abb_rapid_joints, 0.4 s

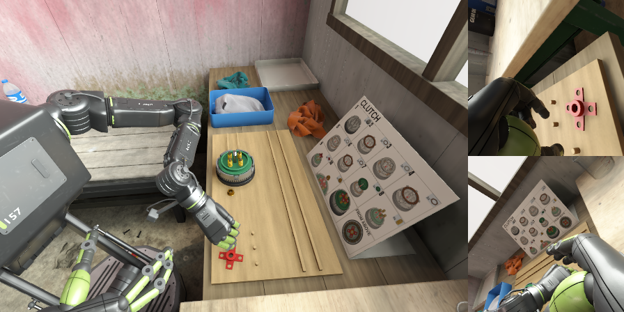R joints 38 32 -13 124 81 -67 87, 428 -49 1132, -19 97 -11, 96 16 -24, 96, tips 15 -12 123, 21 106 124, 4 106 125, -13 107 122, -28 104 102. L joints 66 43 -78 117 32 -74 25, 508 137 880, 31 36 -88, -75 67 0, 23, tips 15 -20 125, 15 -73 125, 6 -44 74, -10 -40 66, -21 -40 59. Torso joints 382. Base. Camera 648 -151 1477, -26 68 -69, 95 32 -4
T_ROB_R: MoveAbsJ [38.3,32.2,-13.0,123.7,80.8,-67.4,86.6], vmax, fine, tool0;
T_ROB_R: g_MoveTo 96.0;
T_ROB_R: Set_thumb [14.9,-12.0,123.1];
T_ROB_R: Set_index [21.1,105.6,124.2];
T_ROB_R: Set_middle [3.9,106.3,125.3];
T_ROB_R: Set_ring [-12.6,106.7,121.6];
T_ROB_R: Set_little [-28.1,104.4,102.2];
T_ROB_L: MoveAbsJ [66.5,42.6,-78.0,117.2,31.7,-73.9,25.4], vmax, fine, tool0;
T_ROB_L: g_MoveTo 23.0;
T_ROB_L: Set_thumb [14.9,-20.3,124.6];
T_ROB_L: Set_index [15.1,-72.7,125.3];
T_ROB_L: Set_middle [6.2,-43.8,74.2];
T_ROB_L: Set_ring [-10.0,-40.3,66.2];
T_ROB_L: Set_little [-21.4,-39.5,59.3];
Set_torso [382.4];
Set_base [0.0,0.0,0.0];

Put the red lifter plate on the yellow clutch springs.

T_ROB_R: MoveAbsJ [38.4,32.2,-13.0,123.8,80.8,-67.5,86.8], vmax, fine, tool0;
T_ROB_L: MoveAbsJ [66.6,31.9,-80.6,111.4,24.6,-82.4,33.1], vmax, fine, tool0;
T_ROB_L: g_MoveTo 23.1;
T_ROB_L: Set_thumb [14.8,-20.3,124.4];
T_ROB_L: Set_index [14.9,-72.8,125.0];
T_ROB_L: Set_middle [6.1,-43.9,74.3];
T_ROB_L: Set_ring [-9.9,-40.4,65.7];
T_ROB_L: Set_little [-20.9,-39.7,59.5];
Set_torso [381.6];
Set_base [0.0,-0.2,0.0];
